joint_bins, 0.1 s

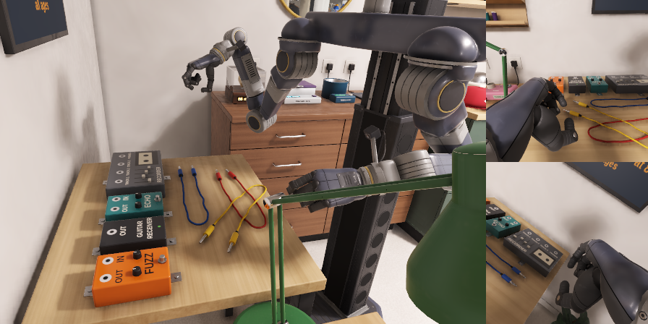R joints 93 42 -25 122 76 -108 -5, 323 -409 231, 26 16 -95, 96 -6 26, 14, tips 17 26 106, 17 67 108, 6 43 74, -10 40 66, -22 39 60. L joints -14 -40 30 139 70 -49 -12, 328 125 124, 29 -66 -69, -93 -2 -37, 12, tips 17 -28 107, 17 -66 108, 6 -44 75, -10 -40 66, -21 -39 59. Torso joints 533. Base. Camera 760 566 475, -50 -76 -42, -85 52 6

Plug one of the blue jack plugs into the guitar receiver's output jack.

128 127 128 128 127 128 126 37 128 128 128 128 128 128 128 128 128 128 128 128 128 128 128 132 136 96 126 90 137 150 33 128 128 128 128 128 128 128 128 128 128 128 128 128 128 128 128 128 128 128
